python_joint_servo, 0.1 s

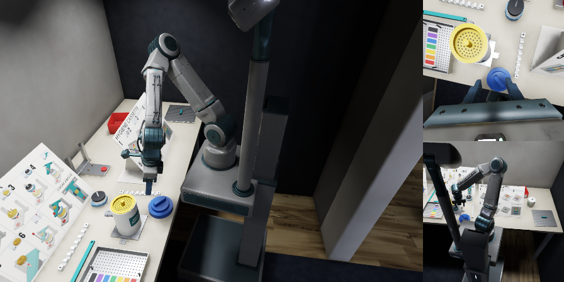R joints 16 38 88 140 -66 51 -88, 270 274 166, 17 9 -98, 44 -90 -1, 54. Torso joints 590. Base. Camera -132 837 879, 21 -77 -61, -96 -28 1
arm.servo_j([0.277, 0.668, 1.533, 2.441, -1.157, 0.894, -1.531])
arm.gripper.move(0.054)
torso.move(0.590)
base.move(0.000, 0.000, 0.000)

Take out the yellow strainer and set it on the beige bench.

arm.servo_j([0.260, 0.596, 1.549, 2.412, -1.254, 0.863, -1.492])
arm.gripper.move(0.045)
